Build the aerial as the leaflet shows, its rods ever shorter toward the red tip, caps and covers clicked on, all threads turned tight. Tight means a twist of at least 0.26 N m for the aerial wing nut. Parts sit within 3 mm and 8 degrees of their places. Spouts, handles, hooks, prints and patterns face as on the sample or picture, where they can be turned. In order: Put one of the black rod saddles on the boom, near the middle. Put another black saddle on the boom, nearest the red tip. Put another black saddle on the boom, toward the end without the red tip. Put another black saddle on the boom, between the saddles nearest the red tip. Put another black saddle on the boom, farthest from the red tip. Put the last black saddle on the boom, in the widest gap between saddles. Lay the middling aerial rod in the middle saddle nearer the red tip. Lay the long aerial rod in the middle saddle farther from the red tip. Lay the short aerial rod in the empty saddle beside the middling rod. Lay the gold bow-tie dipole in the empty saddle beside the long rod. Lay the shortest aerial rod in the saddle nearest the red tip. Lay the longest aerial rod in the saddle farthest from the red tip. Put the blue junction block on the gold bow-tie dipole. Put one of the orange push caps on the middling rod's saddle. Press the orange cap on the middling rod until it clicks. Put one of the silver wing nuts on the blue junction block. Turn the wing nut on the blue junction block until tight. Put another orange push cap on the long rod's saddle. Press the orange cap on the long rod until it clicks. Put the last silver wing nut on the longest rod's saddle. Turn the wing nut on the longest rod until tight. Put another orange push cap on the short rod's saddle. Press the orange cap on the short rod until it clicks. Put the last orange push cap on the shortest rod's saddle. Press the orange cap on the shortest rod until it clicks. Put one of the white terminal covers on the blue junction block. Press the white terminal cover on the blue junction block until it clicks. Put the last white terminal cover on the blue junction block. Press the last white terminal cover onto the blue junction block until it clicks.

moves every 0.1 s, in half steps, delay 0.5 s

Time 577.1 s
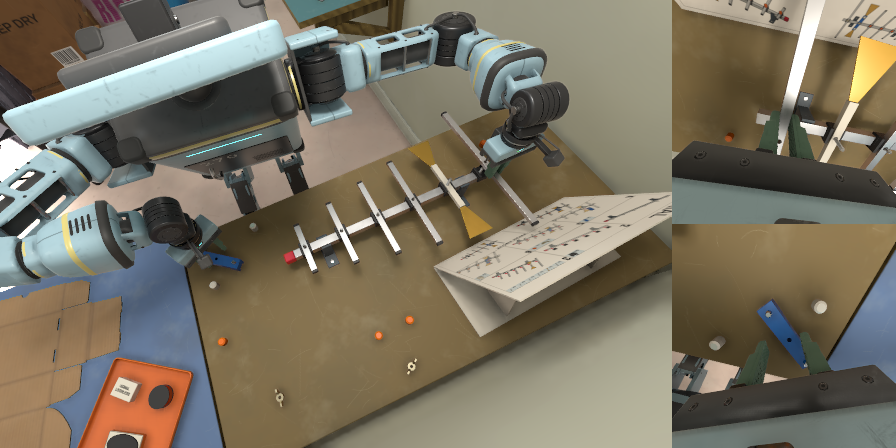C565 R407679313500600501459501409045e339601284 L585665356500600500408500460014e562625428

L501512498499498497500
L500514500
L500512500500500500500
L500512500
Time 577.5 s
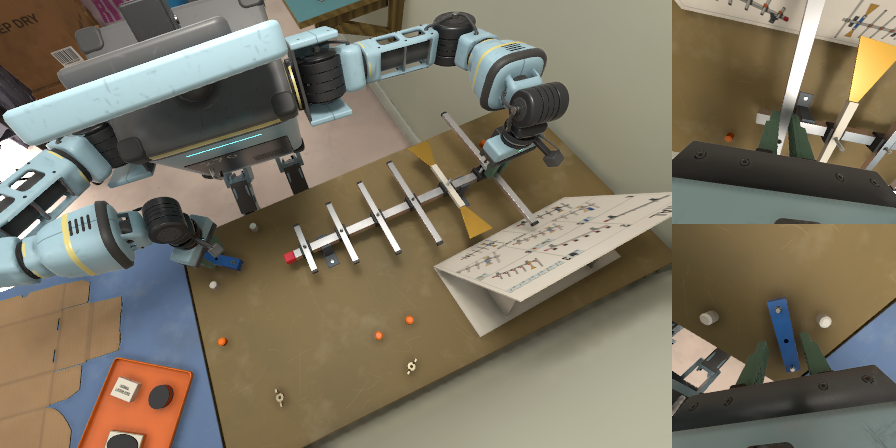C565 R407679313500600501477501403045e339601284 L585665356500600500408500461014e562625428

L500512500
L500512500
L500512500
L500514500
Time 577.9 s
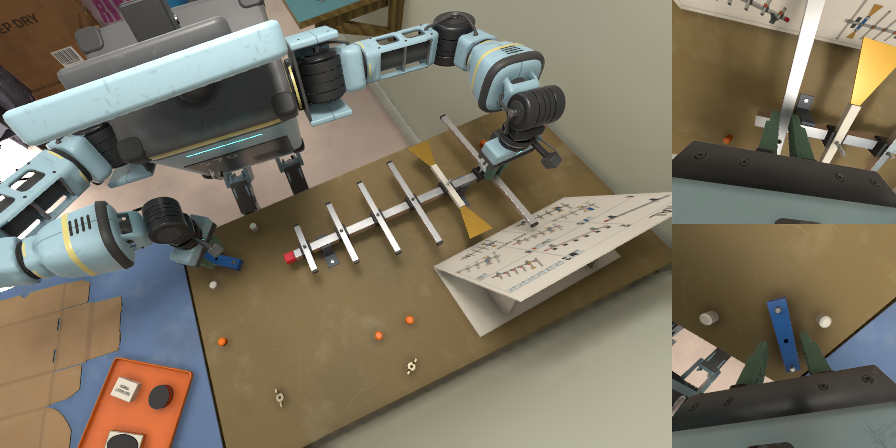C565 R407679313500600501476501403045e339601284 L585667356501600499408500460014e562625428

L500514500
L500512500
L500508500
hold
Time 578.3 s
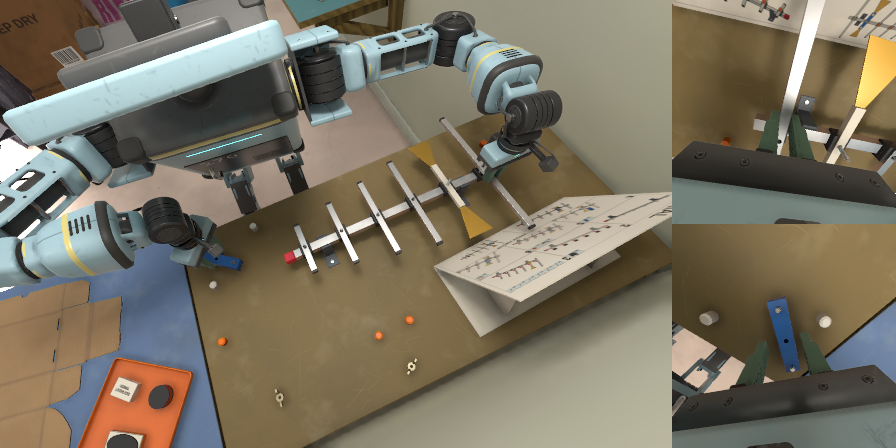C565 R407679313500600501476501403045e339601284 L585670355500600499408500460014e562625429

hold
L500504500500500500511
hold
hold
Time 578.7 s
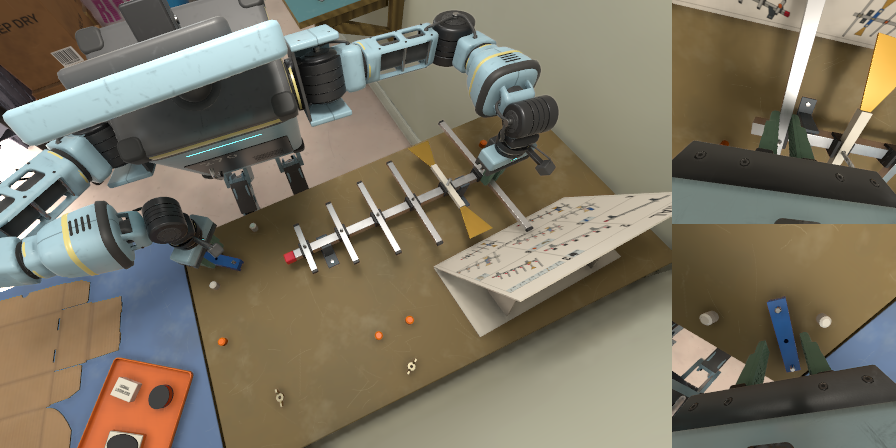C565 R407679313500600501476501403045e339601284 L585673355500600499408500460014e561625429

hold
hold
hold
R500518500
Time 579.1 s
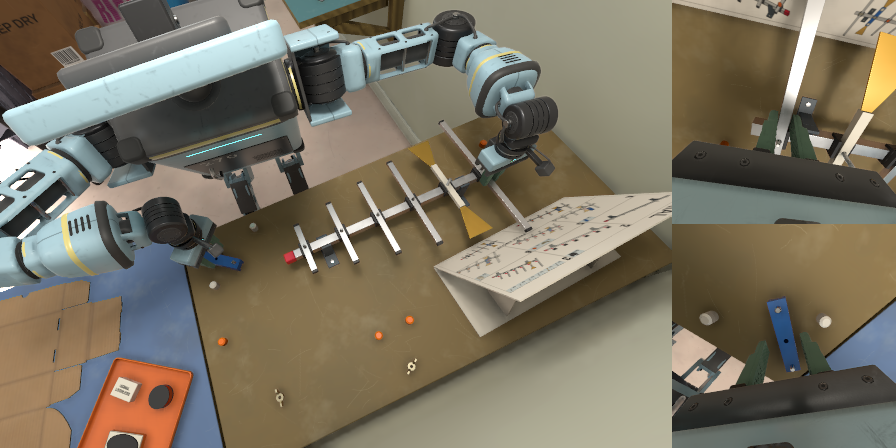C565 R407679313500600501476501403045e339601284 L585673355500600500408500460025e562625429

R498536499
R498544499502502501500
R500542500e514524493
R500534500e511516494 Le499504502
R501524498
R500514500
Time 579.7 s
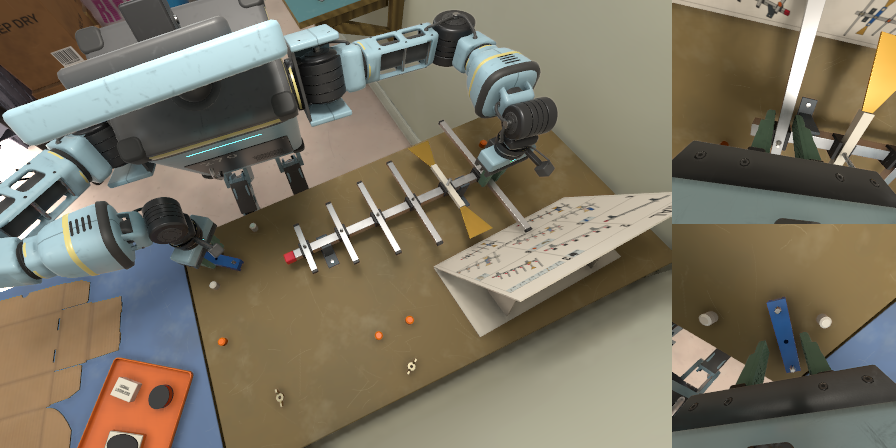C565 R407681313500600501476501403045e340604283 L585673355500600500408500460025e561625429

hold
hold
hold
R500500500500500500460
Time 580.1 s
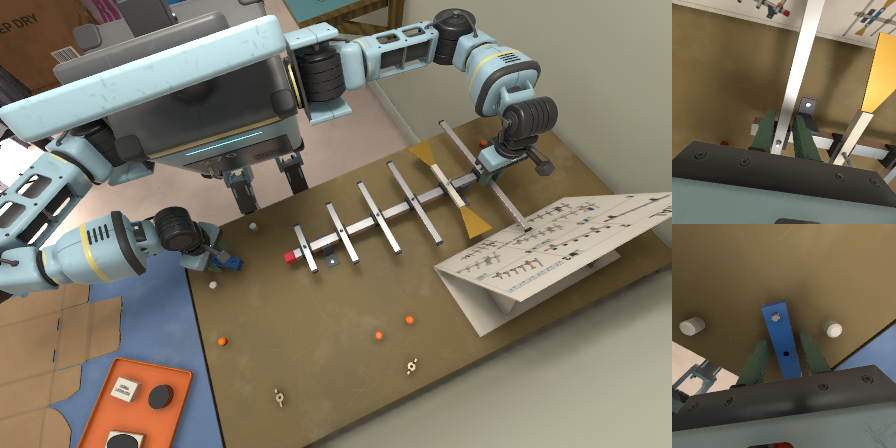C565 R406690313500600502475502403045e341608282 L585674356500600500408500460025e561626429

R500500500500500500460
R500500500500500500460
R500498500500500500471
hold
R500500500
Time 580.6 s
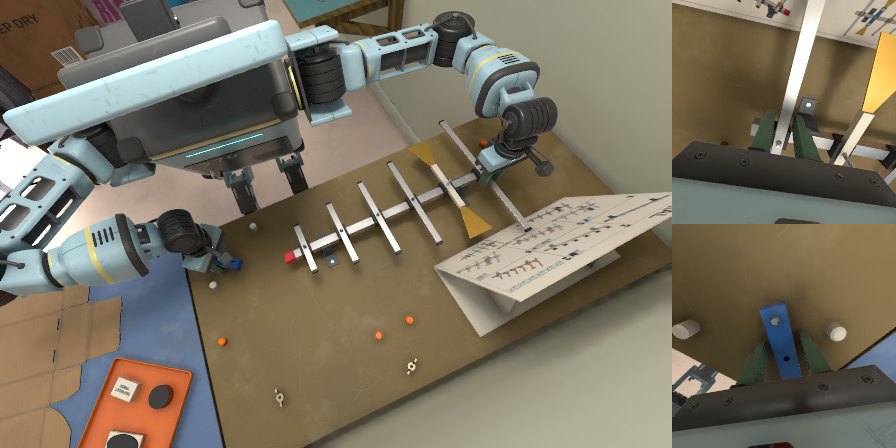C565 R407691313500600502475502403036e341608282 L585673355500600500408500460025e561626429

hold
hold
hold
R500472500 L500474500
R501446498500504500500 L494446498
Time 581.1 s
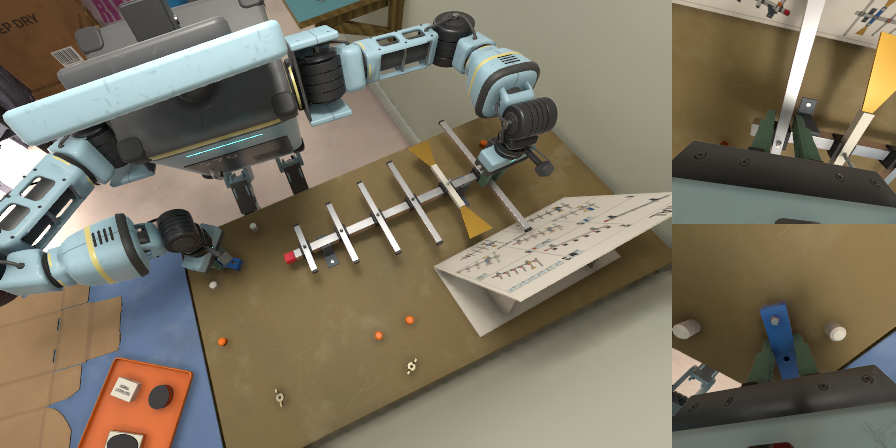C565 R407690313500600502475502403027e341608282 L585673355500600500408500460025e561626429

R509436493500516500500 L473436482
R521436487500530500500e505456509 L448442464
R530438480500536500500 L432450451
R535442478500536500500 L425458446
R536444476500534500500 L420464442
R537446474500534500500 L420468442
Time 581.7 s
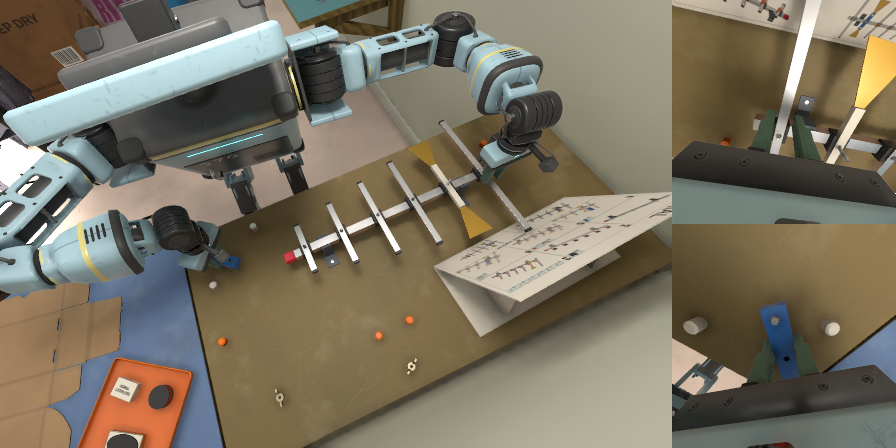C565 R407681312500600501470501405027e340603283 L583664354500600499408500460025e562624427

R539448473500536500500e527464507 L420472442
R542450472500536500500 L418472441
R543452470500534500500 L418474443501500503500e502458427
R543458470500534500500 L418480443e497452428
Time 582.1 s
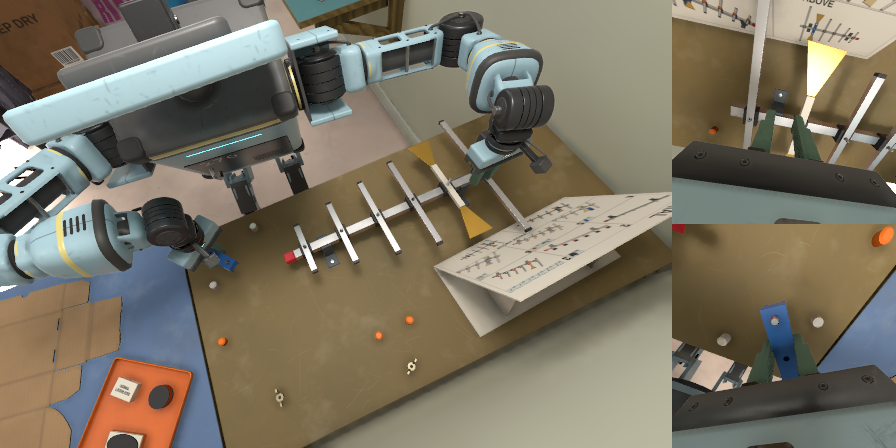C565 R413670308500600501449501414027e343595284 L569655344501600500408501460025e565618417

R537476474500530500500 L421486444e494458431
R530494480498524499500 L428494449e491470432
R515504489 L449506462
R505502498500504500500 L467516476
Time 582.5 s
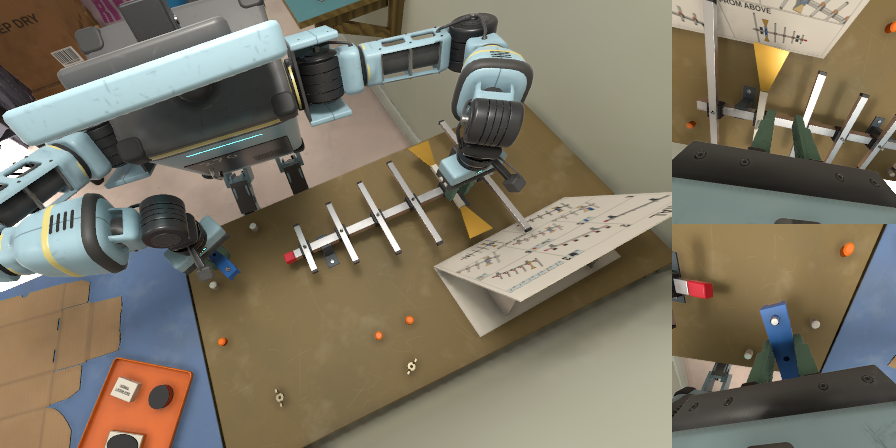C565 R422658302500600501428501431027e350588285 L551649331501600500408501460025e567611402

L483512489
hold
R500500500
hold
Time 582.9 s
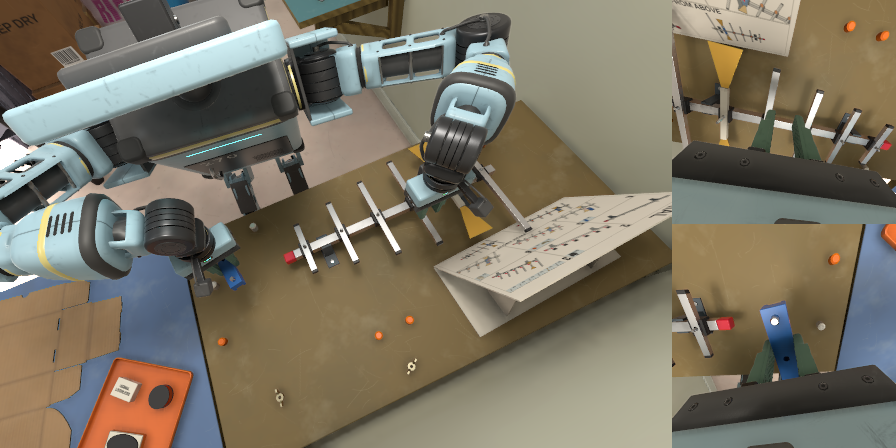C565 R429654297500600501415500447027e355586286 L535646319500600501408501460025e565604388

hold
B500502504
B501507512
B501513522
B501518531
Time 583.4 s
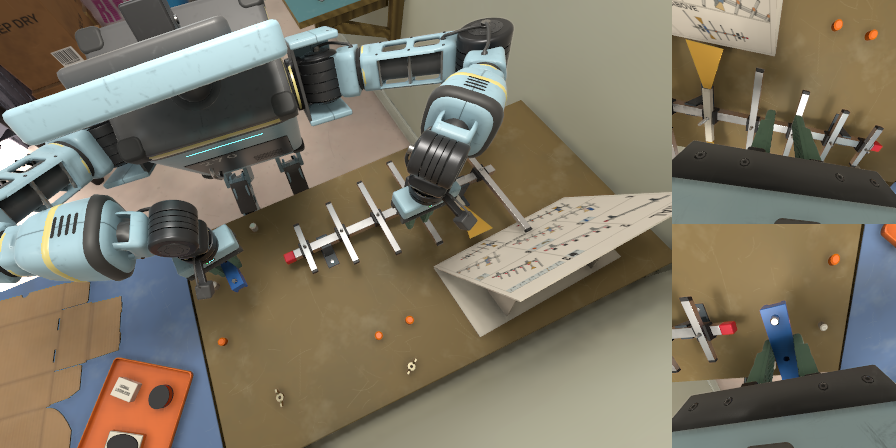C565 R430655297500600501415500448027e355586285 L532648317500600501408500460025e565604386

B501523539
B501527546
B502530551
B502533556
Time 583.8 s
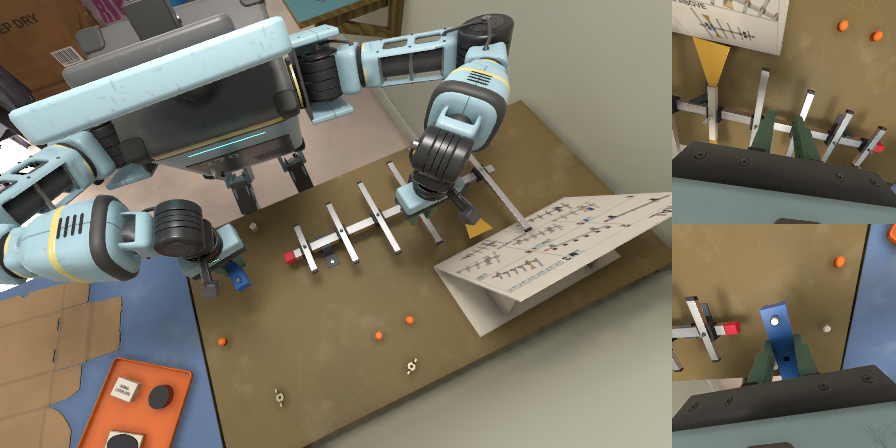C565 R435655298500600501417501445027e362586284 L537648322500600501410500457025e568604392

B501535559
B501536562
B501536562
L500500500 B501536562
